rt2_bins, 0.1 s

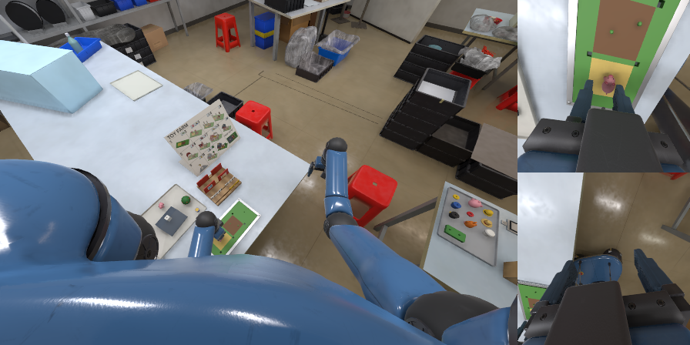R 605 -185 198, 0 0 -100, 0 -100 0, 94. L 238 253 72, 0 0 -100, -42 -91 0, 35. Base. Camera 96 15 951, 52 12 -85, 23 -97 0

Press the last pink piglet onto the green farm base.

0 128 128 128 128 128 128 0 143 138 129 128 128 136 152 128 128 128
